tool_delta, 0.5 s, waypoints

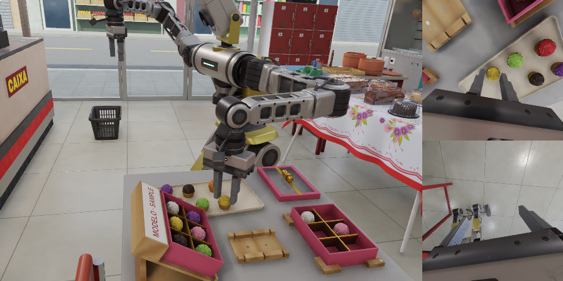R -385 213 1414, 0 100 0, -51 0 86, 110. L 58 417 681, 0 100 0, -85 0 53, 33. Camera 455, 2 38 93, 100 -6 0

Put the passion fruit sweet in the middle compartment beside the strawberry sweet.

L500500500500500500493
